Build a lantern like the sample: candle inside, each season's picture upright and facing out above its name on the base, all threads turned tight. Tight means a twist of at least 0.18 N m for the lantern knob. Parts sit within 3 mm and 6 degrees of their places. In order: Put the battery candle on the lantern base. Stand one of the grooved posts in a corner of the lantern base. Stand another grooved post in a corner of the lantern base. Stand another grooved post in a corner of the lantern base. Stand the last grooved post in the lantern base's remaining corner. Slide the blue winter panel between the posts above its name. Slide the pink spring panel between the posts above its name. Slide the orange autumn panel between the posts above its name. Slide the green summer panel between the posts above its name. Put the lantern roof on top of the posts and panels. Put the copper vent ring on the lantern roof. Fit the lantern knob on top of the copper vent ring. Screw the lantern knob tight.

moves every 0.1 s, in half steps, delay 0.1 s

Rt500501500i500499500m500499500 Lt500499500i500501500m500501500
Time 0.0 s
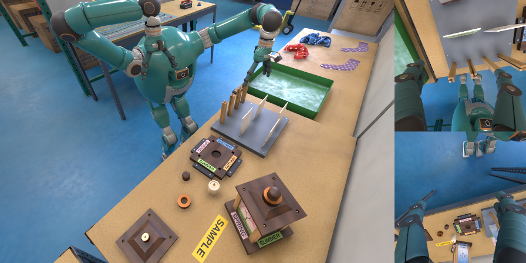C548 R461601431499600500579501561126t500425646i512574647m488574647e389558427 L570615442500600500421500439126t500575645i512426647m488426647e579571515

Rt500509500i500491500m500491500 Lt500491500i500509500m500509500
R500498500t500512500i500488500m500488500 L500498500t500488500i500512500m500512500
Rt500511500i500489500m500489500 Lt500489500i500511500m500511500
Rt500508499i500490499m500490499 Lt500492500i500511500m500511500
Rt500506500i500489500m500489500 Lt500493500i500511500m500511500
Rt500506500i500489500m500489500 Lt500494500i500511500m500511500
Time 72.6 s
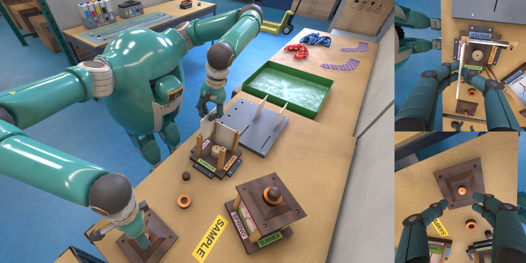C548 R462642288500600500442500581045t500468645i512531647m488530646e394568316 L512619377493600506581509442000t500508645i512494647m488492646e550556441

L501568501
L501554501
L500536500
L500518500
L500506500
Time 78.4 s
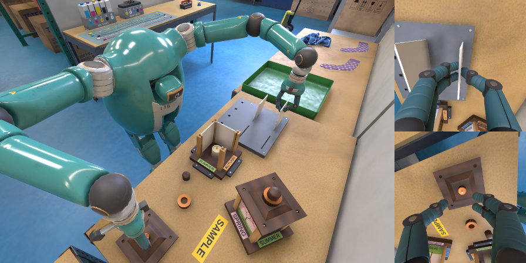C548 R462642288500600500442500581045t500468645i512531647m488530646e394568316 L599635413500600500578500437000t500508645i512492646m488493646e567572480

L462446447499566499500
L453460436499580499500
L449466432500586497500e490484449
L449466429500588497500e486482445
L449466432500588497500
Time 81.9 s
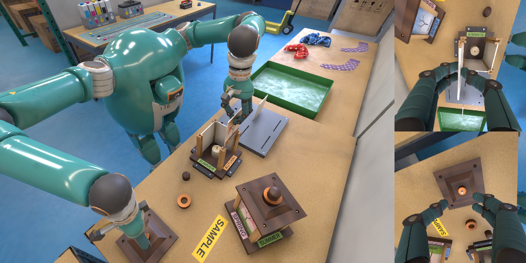C548 R462642288500600500442500581045t500468645i512531647m488530646e394568316 L531604361507600495423509563000t500508645i512492646m488493646e547560435

L500500500
hold
L500498500
hold
hold
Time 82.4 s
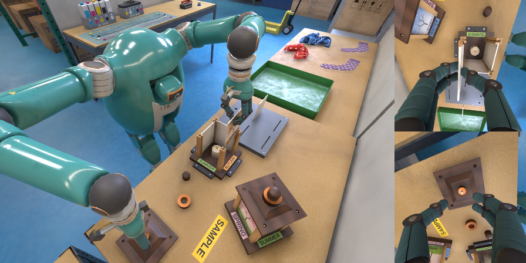C548 R462642288500600500442500581045t500468645i512531647m488530646e394568316 L531604361507600495423509563000t500508645i512492646m488493646e547560435

hold
L500492500
L500482500
L500476500
L500478500
hold
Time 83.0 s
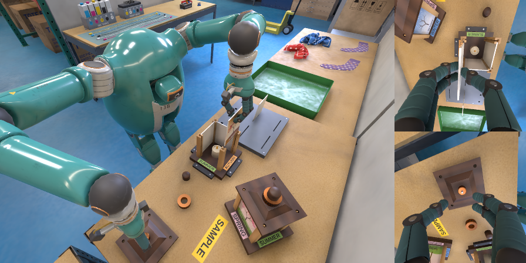C548 R462642288500600500442500581045t500468645i512531647m488530646e394568316 L532601361507600495423509563000t500508645i512493646m488493646e546558435

L500496500
hold
hold
L501508499496498502500
L501514499493498504500
L501510501
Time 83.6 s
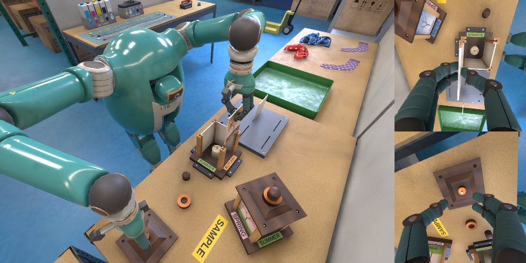C548 R462642288500600500442500581045t500468645i512531647m488530646e394568316 L532600361507600494423509563000t500508645i512493646m488493646e547558435

hold
hold
L500500500
hold
L500506500
L500510500
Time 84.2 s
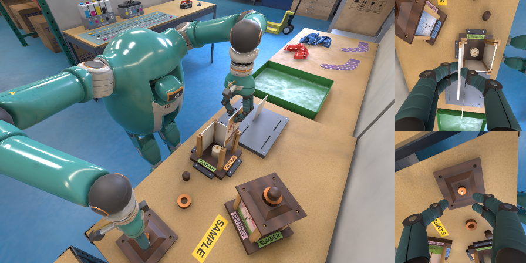C548 R462642288500600500442500581045t500468645i512531647m488530646e394568316 L532601361505600492422509563000t500508645i512493646m488493646e548559437

L500512500
L500512500
L500512500
L500512500
L500508500
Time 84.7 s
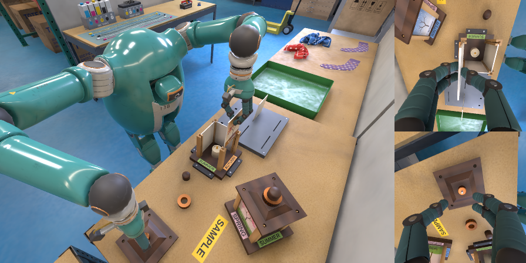C548 R462642288500600500442500581045t500468645i512531647m488530646e394568316 L532604361505600492423509563000t500508645i512493646m488493646e549561437

hold
hold
L500516500
L500536500
L500552500
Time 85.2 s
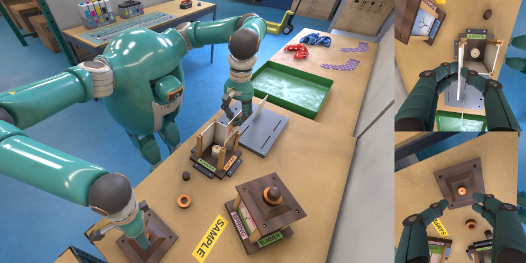C548 R462642288500600500442500581045t500468645i512531647m488530646e394568316 L532606361505600492422509563000t500508645i512493646m488493646e549562437

L500560500
L500568500
L500572500
L500570500
L500566500
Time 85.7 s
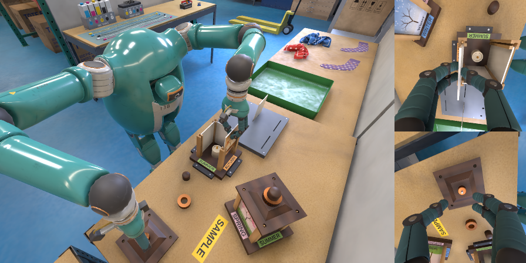C548 R462642288500600500442500581045t500468645i512531647m488530646e394568316 L532623361505600492422509562000t500508645i512493646m488493646e552570437

L500554500
L499538501
L500518500
L499506499
hold
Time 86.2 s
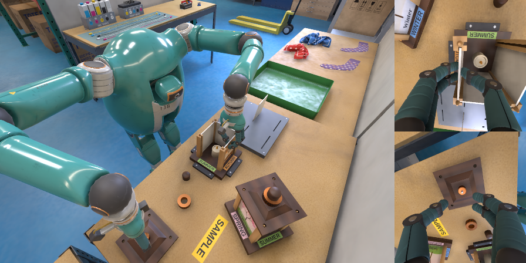C548 R462642288500600500442500581045t500468645i512531647m488530646e394568316 L532635361505600492422509562000t500508645i512493646m488493646e553577437

Li500510495
Lt500492496i500508496m500506497
Lt500497499i500503499m500502499
L500500500500498500500t500501500i500499500m500499500
Lt500502500i500498500m500498500
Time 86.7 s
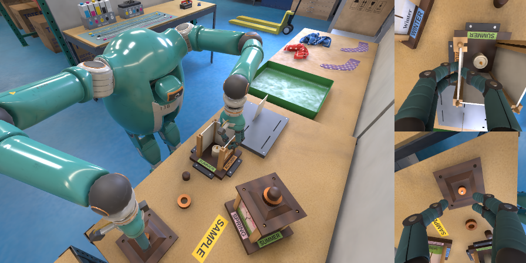C548 R462642288500600500442500581045t500468645i512531647m488530646e394568316 L532636361505600492422509562000t500508645i512493646m488492646e553577436

L500500500t500503500i500497500m500497500
L500498500t500504500i500496500m500496500
L500494500t500510500i500490500m500490500
L500480500t500509500
L501460501t500507500i500493500
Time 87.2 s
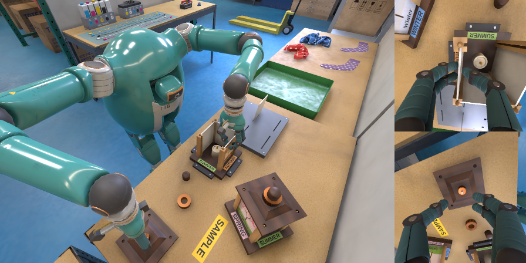C548 R462642288500600500442500581045t500468645i512531647m488530646e394568316 L532635361505600492422509562010t500514645i512487646m488487647e553577436

L506432506
L512414517
L531428546
L554460576503498500500
L569488593504498501500
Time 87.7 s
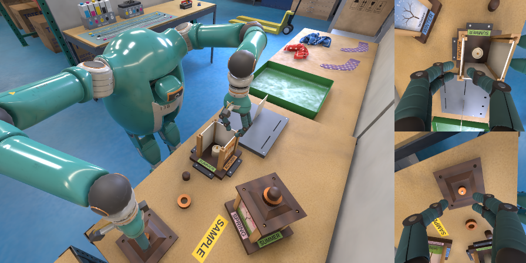C548 R462642288500600500442500581045t500468645i512531647m488530646e394568316 L535618365505600492422509562023t500521645i512480646m488480647e555568441

L571502597504500504500e541498596
L571506597
L571506597504500501500
L571508597506500503500
L572506596
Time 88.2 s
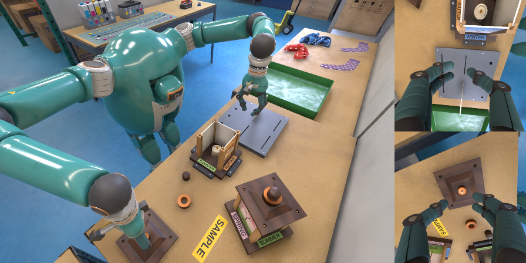C548 R462642288500600500442500581045t500468645i512531647m488530646e394568316 L554618391504600494421506562023t500521645i512480646m488480647e565568468

L572506596504500501500
L571508597504500501500
L568510594504502501500
L565516589503500503500e491500577
L549536568
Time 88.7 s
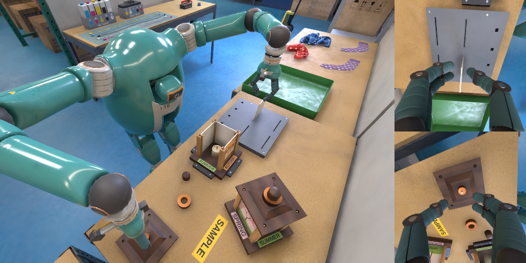C548 R462642288500600500442500581045t500468645i512531647m488530646e394568316 L571619415502600497422503562023t500521645i512480646m488480647e567570493

L531558543503500500500
L515566519
L504560504
L500552500
L500542500
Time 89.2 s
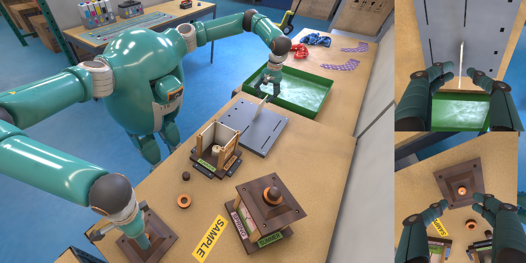C548 R462642288500600500442500581045t500468645i512531647m488530646e394568316 L580632428501600499422501562023t500521645i512480646m488480647e566575502

L500524500
hold
hold
hold
L500498500t500496500i500505500m500505500
L500496500
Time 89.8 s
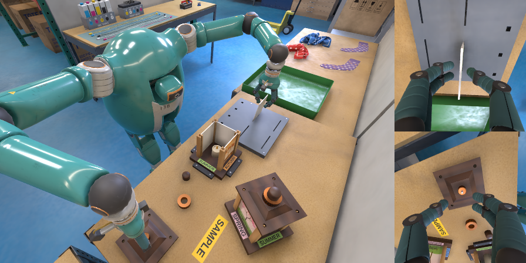C548 R462642288500600500442500581045t500468645i512531647m488530646e394568316 L580639428501600499422501562023t500521645i512480646m488481647e566577502

L500496500500498500500t500496500i500505500m500505500
Lt500496500i500505500m500505500
Lt500496500i500505500m500505500
Lt500496500i500505500m500505500
Lt500496500i500505500m500505500
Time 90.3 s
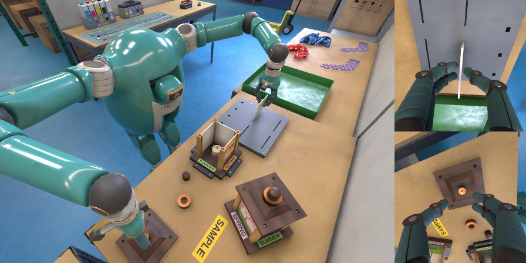C548 R462642288500600500442500581045t500468645i512531647m488530646e394568316 L580639428501600499421502561009t500514645i512488647m488488647e566577502

Lt500496500i500505500m500505500
Lt500496500i500505500m500505500
Lt500496500i500505500m500504500
Lt500498499i500502499m500502499
Lt500493497i500505497m500505497
Lt500489494i500508495m500509495
Lt500488494i500509496
